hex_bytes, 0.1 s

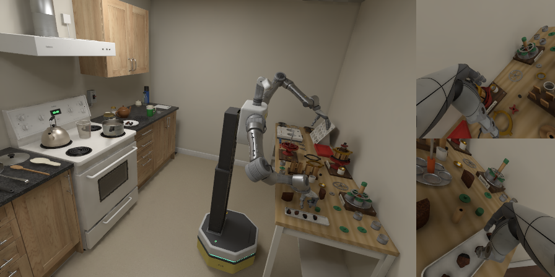R 699 860 1135, 0 100 3, 98 0 19, 26, tips 14 21 134, 16 80 136, 7 47 80, -11 43 71. L 1009 528 1799, 0 100 0, -84 0 55, 104, tips 9 10 133, 25 -112 135, 7 -113 135, -11 -113 131. Base. Camera 1772, 3 37 93, 100 -9 0

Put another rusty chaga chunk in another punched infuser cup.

7B97D68367FD7EE809C01800800800800800800800800800800800800800800800800800800000800800800800800800800800800800800800800800800
